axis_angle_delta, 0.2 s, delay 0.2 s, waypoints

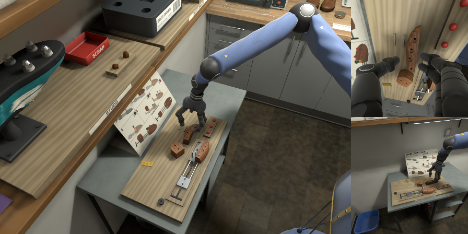R 864 -160 101, 11 18 -98, -99 -6 -12, 48, tips 0 -36 176, 15 34 178, -15 34 178. Base. Camera 536 659 1150, 29 -60 -74, -91 -41 -3

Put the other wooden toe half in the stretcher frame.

position: -0.1 0.0 -0.5; rotation: 0.11 0.03 -0.99 0.2; gripper: 4.8; thumb: 0.0 0.1 0.0; index: 0.0 0.0 0.0; middle: 0.0 -0.1 0.0
base: 0.0 0.0 0.0
